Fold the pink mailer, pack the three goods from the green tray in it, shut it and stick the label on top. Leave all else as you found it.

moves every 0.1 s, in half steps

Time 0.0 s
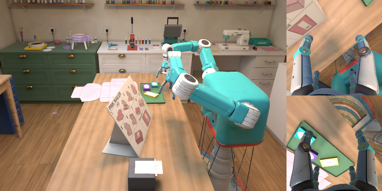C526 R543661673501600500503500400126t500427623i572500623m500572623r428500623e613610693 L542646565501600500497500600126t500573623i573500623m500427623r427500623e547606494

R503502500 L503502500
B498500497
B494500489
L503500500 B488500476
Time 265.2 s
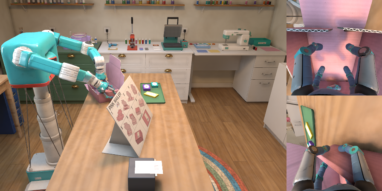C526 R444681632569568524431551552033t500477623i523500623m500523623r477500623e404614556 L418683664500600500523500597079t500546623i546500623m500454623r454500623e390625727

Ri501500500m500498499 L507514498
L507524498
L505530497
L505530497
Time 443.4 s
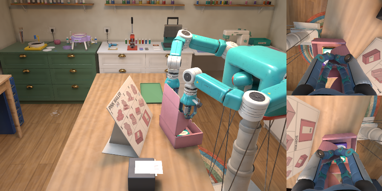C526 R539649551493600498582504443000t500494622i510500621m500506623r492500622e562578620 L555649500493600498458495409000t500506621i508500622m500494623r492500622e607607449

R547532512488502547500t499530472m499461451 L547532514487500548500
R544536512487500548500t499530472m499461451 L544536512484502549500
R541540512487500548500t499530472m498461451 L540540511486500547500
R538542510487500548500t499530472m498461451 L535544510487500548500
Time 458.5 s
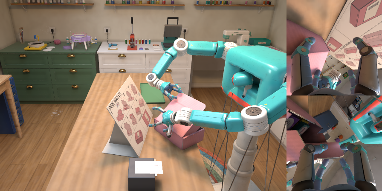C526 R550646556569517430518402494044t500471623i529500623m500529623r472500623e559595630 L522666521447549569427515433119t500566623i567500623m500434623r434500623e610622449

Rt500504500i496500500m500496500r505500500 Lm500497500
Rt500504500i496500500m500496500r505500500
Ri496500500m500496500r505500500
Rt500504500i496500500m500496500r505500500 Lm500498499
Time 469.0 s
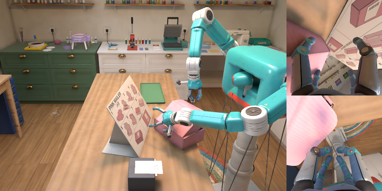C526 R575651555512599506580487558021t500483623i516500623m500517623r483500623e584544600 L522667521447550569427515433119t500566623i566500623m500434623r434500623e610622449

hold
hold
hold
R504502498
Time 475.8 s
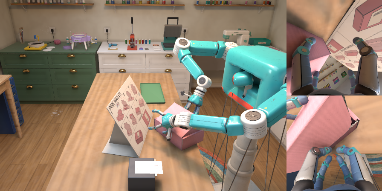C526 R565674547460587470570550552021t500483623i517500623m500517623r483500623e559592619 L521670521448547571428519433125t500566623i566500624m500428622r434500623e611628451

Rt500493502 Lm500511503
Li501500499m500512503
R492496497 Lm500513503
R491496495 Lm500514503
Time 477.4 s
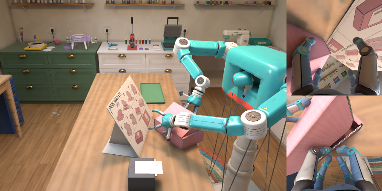C526 R562673545460587470570549552020t500483623i517500623m500517623r483500623e559592619 L521670521448547571427519434113t500566623i566500623m500440624r434500623e611628451

R498492493500500500500 Lm500513502
R500490490502500497500e502482491 Lm500507501
R501490488502500497500e503478487 Li502500499m500503501
R504490488501500498500t500493503 Lm500500501
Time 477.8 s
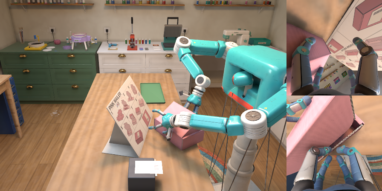C526 R563672544462588472571547552022t500481623i517500623m500517623r483500623e560590617 L521670521447547571427518434107t500566623i566500623m500446625r434500623e611628451

R503492490501500498500 L506532502m500498500
R503490490502498497500t500494502 Lm500496500
R503490490502498497500 Lm500493499
R503490487501498498500 Lm500492499
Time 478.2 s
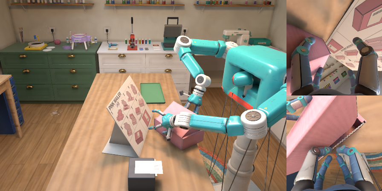C526 R564671543465590474573544553021t500482623i517500623m500517623r483500623e560588616 L521670521447547571428518433108t500566623i567500623m500444625r434500623e611628451

R504490488501498498500t500494502 Lm500490499
R502492491501500498500 Li499500500m500488498
Lm500487498
Lm500486497
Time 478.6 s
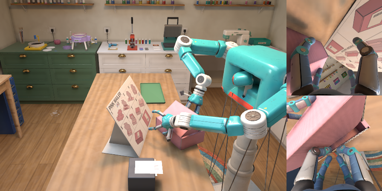C526 R565670542466590475573543553021t500482624i517500623m500517623r483500623e560588614 L521671521447548570428518433111t500566623i566500623m500441625r434500623e611628451

Lm500485497
Lm500484496
Rt500495501 L509518507m500483495
L511510509m500482495
Rt500496501 L509504507m500482494
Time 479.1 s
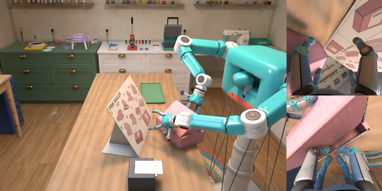C526 R565670542466590474573543554022t500481624i517500623m500517623r483500623e560588614 L521671521447548570428517433113t500566623i566500623m500440625r434500623e611627451

L509498507493506502500m500481494e494478495
Rt500497501 L507494513493510502500m500481493
Rt500498501 L505494517496514502500m500481493
Rt500498500 L502496520499516502500
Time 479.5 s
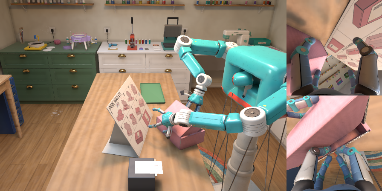C526 R565670541465590474572543554023t500481624i517500623m500517623r483500623e560587614 L522668523450550571425515436121t500566623i566500623m500432623r434500623e610625451

Rt500499500 L501498518497516500500
L502504517497514500500
Rt500499500 L503512512499510502500m500491496
R496502502509496505500 L505516507m500492496
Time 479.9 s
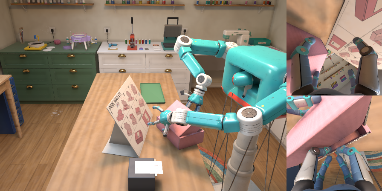C526 R565670541465590474572543554022t500482623i517500623m500517623r483500623e560587614 L521667525456549575420516442124t500566623i566500623m500428622r434500623e608627455

R496502502523490513500 Lm500494497
R496500499529486518500t500499501 L506514505m500495498
R496500499531486519500 Lm500496498
R497500500530484516500 Lm500497499
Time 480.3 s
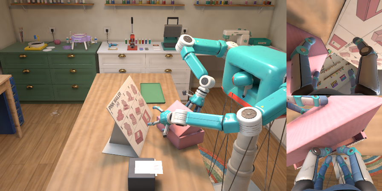C526 R564670542456589487562540567019t500484623i517500623m500517623r483500623e562584605 L521668526457549576419517443124t500566623i566500623m500428621r434500623e608628456

R496498502530478514500 Lm500498499
R496498502531476512500t500496501 Lm500499500
R496496502530476511500t500495501e519478459 Lm500500501
R496496502531476509500 Lm500501501
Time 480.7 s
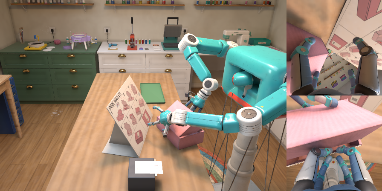C526 R563670543450587499546528584019t500485622i517500623m500517623r483500623e566581596 L522668526457549576419517444124t500566623i566500623m500429621r434500623e608628456

R497496500529476508500 Lm500501501
R497496500529476508500t500494502 Lm500502501
R497496500531476509500 Lm500503501
R496494499532476508500 Lm500504502
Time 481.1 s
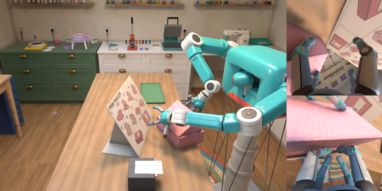C526 R563669543445584507531512594019t500484622i517500623m500517623r483500623e569579589 L522668526457549576419517444123t500566623i566500623m500430622r434500623e608628456

R497494500531476506500t500494502 Lm500504502
R497496500525474504500 Lm500505502
R498496503520468500500 Lm500505502
R499496504515464497500t500498501i502500501 Lm500505502
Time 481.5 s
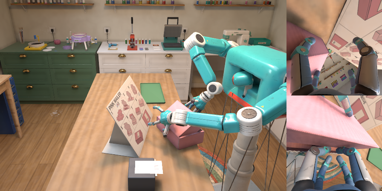C526 R562668544440579512509491599024t500479624i514500622m500517623r483500623e572577585 L522668526458549576419517444122t500566623i566500623m500431622r434500623e608628456

R498496506515462497500i504500502 Lm500506502
R498498506515462497500t500503499i505500502
R498498506515464497500t500504499i506500502e503478510
R498498503510474497500i507500502 Lm500505501
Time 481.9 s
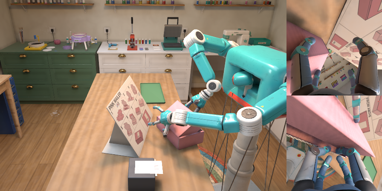C526 R562667545440580505485482597024t500480624i514500622m500517623r483500623e572573587 L522668526458549576419517444119t500566623i566500623m500433623r434500623e608628456

Ri508500503
R497500500503498500500
Ri509500503 Lm500502501
Ri509500503
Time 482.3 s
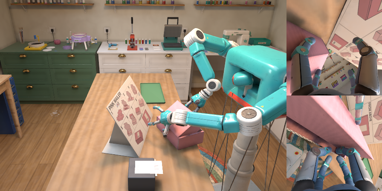C526 R562667545440580503477479595021t500482623i514500622m500517623r483500623e572572588 L522668526457549576419516444116t500566623i566500623m500436624r434500623e608628456

R498500499i510500503 L500512500i500500501m500501501
R501500496 L500514500
R502498494i511500503 L500516500m500501500
R503498492 L502518501i499500500m500500499
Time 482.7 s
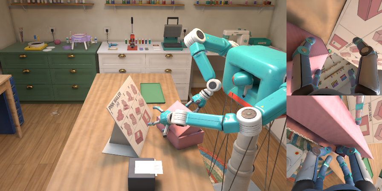C526 R563667544440580503477479595021t500482623i517500623m500517623r483500623e572572587 L522668526457549576419517444117t500566623i567500624m500435624r434500623e608628456

R503498492 L502520501
R503498492 L502522501
L503522500m500500501
R500500497i508500501 L503524500
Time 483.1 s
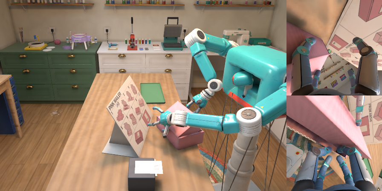C526 R564666543440580503477479595021t500482623i518500624m500517623r483500623e572572586 L521669526457548576419517444119t500566623i566500623m500434622r434500623e608629457

R500502500 L503526500
R500504500 L504528501
L503530502
R497504500 L502530501
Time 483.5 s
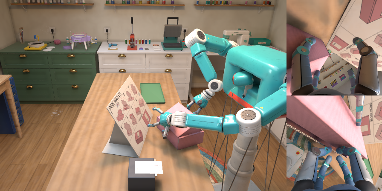C526 R565667543440580503477479595021t500482623i516500622m500517623r483500623e573573586 L521670526457548577419518444121t500566623i566500623m500431622r434500623e609630457

Ri510500503 Lm500504502
Lm500505502
Ri511500504 Lm500506502
Ri512500504 Lm500507502
Ri513500504
R493502499 L504526501m500508502
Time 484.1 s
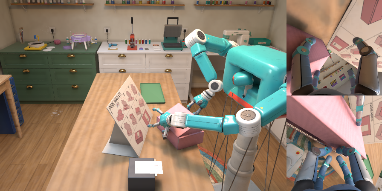C526 R565667543440580503477479595021t500482623i515500623m500517623r483500623e573573586 L521671526458548577419519444121t500566623i566500623m500431622r434500623e609630458

R493504499 L503528500
R494506501i513500504 L502530501i501500500m500508503
R494506501i514500504 L503532500m500509503
R493506499 L503532500m500510503
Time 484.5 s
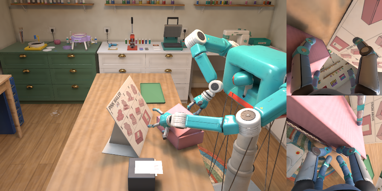C526 R565668544440580503477479595021t500482623i516500623m500517623r483500623e572574585 L521671526458548577419519444122t500566623i566500623m500431622r434500623e609631458

R493506499 L502534501
R494506501i514500503 L502534501m500511503
R494506501 L503534500m500512503
R496506499i515500503 Li501500499m500513504
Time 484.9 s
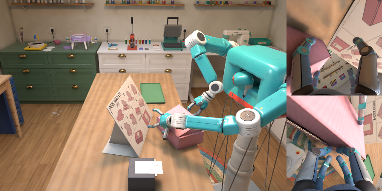C526 R566670544440580503477479595021t500482623i516500623m500517623r483500623e572575585 L521672526458548577419519444123t500566623i566500624m500430622r434500623e609631459

R497504500 L503532500m500514504
R497504500 L503532500i501500499m500515504
R497504500 L503532500m500516504
Ri515500503 Lm500517504
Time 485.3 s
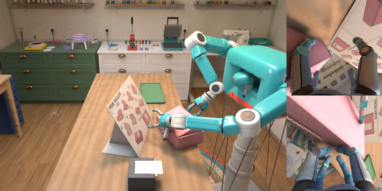C526 R567671544440580503477479595021t500482623i517500623m500517623r483500623e572576584 L522673526458548577419519444123t500566623i565500623m500430622r434500623e609632459

R493502499i514500503 L501530498i502500499m500518504
Lm500519504
Li503500499
Ri513500503 Lm500520504
R503492502499500494500 Lm500521504
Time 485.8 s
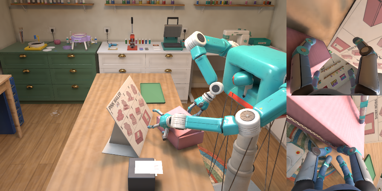C526 R567671544441580503477479595021t500482623i519500624m500517623r483500623e572576584 L522673526458548577419519445122t500566623i565500623m500430622r434500623e609632459

R514482508499498489500i512500503 Li503500499m500522504
R512474507499494476500 L501524498
R507470501496488463500i498500500
R498468496492486458500i490500498 Li503500500
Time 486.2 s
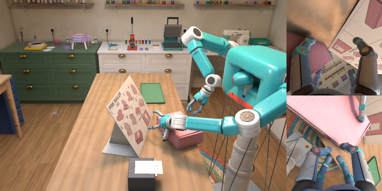C526 R569665545458591497467488594021t500482623i528500626m500517623r483500623e569571594 L522675526458549576418516445114t500566623i566500623m500438624r434500623e609632459

R494470495493486457500i489500497 Lm500512502
R483474489497490459500 L500510497i502500500m500511502
R468482482501494463500 Lm500510502
R457490477508496468500i498500499 Li499500500m500509502
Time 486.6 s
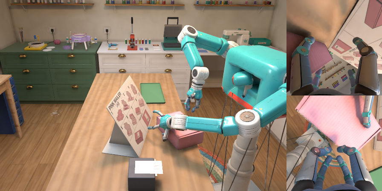C526 R565660542487599495460500592021t500482623i518500623m500517623r483500623e565571607 L522675526458549576418516444114t500566623i568500623m500438624r434500623e609632459

R451498474511498470500 Lm500508501
R465510483509498479500 L501508498i499500500m500508501
R487524494 Li499500500m500507501
R498528499e500510490 L500506500m500506501
